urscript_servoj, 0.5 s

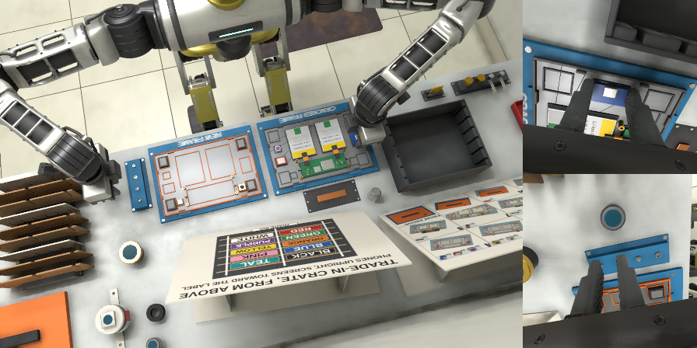R joints 113 81 -99 121 -80 100 -50, 340 -346 80, 0 0 -100, -100 0 0, 16. L joints 117 63 -118 129 -83 80 -28, 340 237 14, 0 0 -100, 100 -1 0, 35. Torso joints 228. Base. Camera 668 -67 989, -29 5 -96, 25 97 -2
servoj([1.9800, 1.4187, -1.7274, 2.1075, -1.3898, 1.7497, -0.8665]) # right
rq_move(217) # right
servoj([2.0405, 1.0944, -2.0540, 2.2441, -1.4482, 1.3974, -0.4904]) # left
rq_move(173) # left
set_torso([0.228])
set_base([0.000, 0.000, 0.0000])

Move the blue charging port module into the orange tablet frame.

servoj([1.9770, 1.4200, -1.7296, 2.1088, -1.3930, 1.7455, -0.8670]) # right
servoj([2.0771, 1.0747, -2.0432, 2.2392, -1.4027, 1.4153, -0.4833]) # left
rq_move(182) # left
set_torso([0.230])
set_base([0.000, 0.000, 0.0001])
